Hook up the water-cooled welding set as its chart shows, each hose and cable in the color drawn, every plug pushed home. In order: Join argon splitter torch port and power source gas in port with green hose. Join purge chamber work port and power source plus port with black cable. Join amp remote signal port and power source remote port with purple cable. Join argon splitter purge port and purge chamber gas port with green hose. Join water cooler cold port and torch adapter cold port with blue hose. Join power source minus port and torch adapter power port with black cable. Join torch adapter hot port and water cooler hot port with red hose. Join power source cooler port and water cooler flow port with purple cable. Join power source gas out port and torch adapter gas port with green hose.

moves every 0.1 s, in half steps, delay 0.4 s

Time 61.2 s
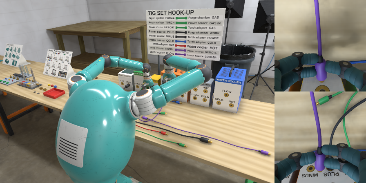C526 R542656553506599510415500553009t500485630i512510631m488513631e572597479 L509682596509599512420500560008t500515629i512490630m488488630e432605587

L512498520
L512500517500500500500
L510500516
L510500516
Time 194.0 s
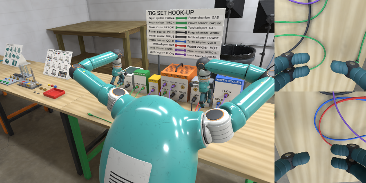C526 R578646483510599493553500585032t500475630i512524630m488524630e630594438 L448646566489599506447500415031t500525630i512476630m488476631e404595511

B451528500
B458524500
B466519500
B476514500
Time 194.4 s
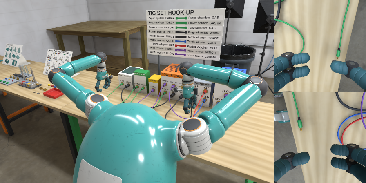C526 R554646470511599493553500585032t500475630i512524630m488524630e607594425 L423646553490599506447500415031t500525630i512476630m488476631e381595498

B487507500
hold
hold
hold
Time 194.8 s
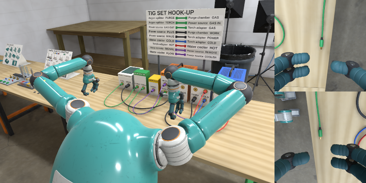C526 R536646460511599493553500585032t500475630i512524630m488524630e588594415 L405646543490599506447500415031t500525630i512476630m488476631e362595488

hold
hold
hold
hold
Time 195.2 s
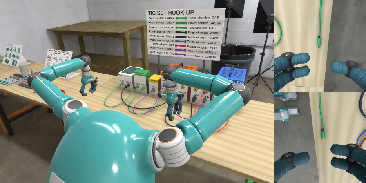C526 R535646459511599493553500585032t500475630i512524630m488524630e584594413 L405646543490599506447500415031t500525630i512476630m488476631e358595486

R506522499 L497522503
R510546498 L493546505
R515568497 L490568510
R521580496 L488582511
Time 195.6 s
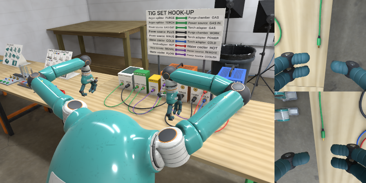C526 R535646459511599493553500585032t500475630i512524630m488524630e585594413 L404646542490599506447500415031t500525630i512476630m488476631e358595486

R523588498500498500500 L490590512
R521590496 L488592511
R521590496 L488592511
R519588495e509538492 L488588511
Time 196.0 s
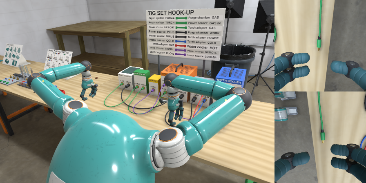C526 R537657459511599493553500585032t500475630i512524630m488524630e586598413 L402657544489599506447500415031t500525630i512476630m488476631e358596486

R513578497 L491578508
R507566498 L496568505
R503552500 L499552502
R502538501 L500538500
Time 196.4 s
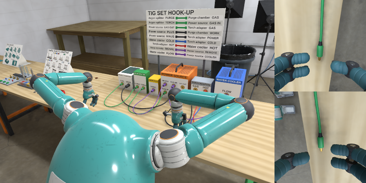C526 R542677458510599493552501585032t500475630i512524630m488524630e589609411 L400677547489599506447499415031t500525630i512476630m488476631e359598488

R500520500 L500518500
L500506500
hold
hold
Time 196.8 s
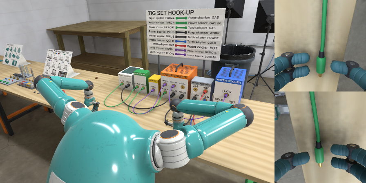C526 R543690457510599493552501585032t500475630i512524630m488524630e590616411 L399691547489599506447500415031t500525630i512476630m488476631e362601492

R499502502t500504500i500496500m500496500 L500502500t500496500i500504500m500504500
R496504502t500505500i500495500m500495500 L500504500i500505500m500505500
Rm500495500 Lt500496500m500505500
Rt500503500i500495500m500495500 Lt500497500i500504501m500505500
Rt500502500i500495500m500495500 Li500504501m500505500
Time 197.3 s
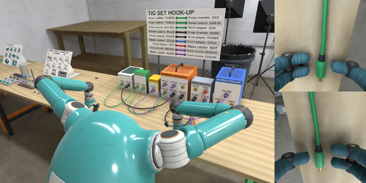C526 R543692457510599493552500585032t500475630i512524630m488524630e590617411 L399692547489599506447500415031t500525630i512476630m488476631e362601493

R500500500t500503500i500495500m500495500 Lt500497500i500504501m500505500
Rt500503500i500495500m500495500 Lt500497500i500504501m500505500
Rt500504500i500495500m500495500 Lt500496500i500504501m500505500
Rt500504500i500495500m500495500 Lt500496500i500504501m500505500
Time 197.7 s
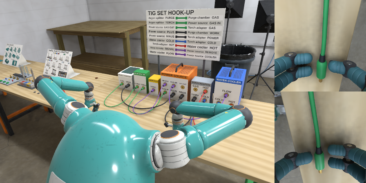C526 R543692458510599493552500585022t500480630i512519630m488519630e590618411 L399692548490599507447500415022t500520630i512481630m488481631e362602493

Rt500504499i500495500m500495500 Lt500499500i500504501m500502500
Rt500499499i500495500m500501500 Lt500501500i500504501m500499500
Rt500500499i500499500m500499499 Lt500502499i500505500
Rt500507496i500496497m500494497 Li500505500
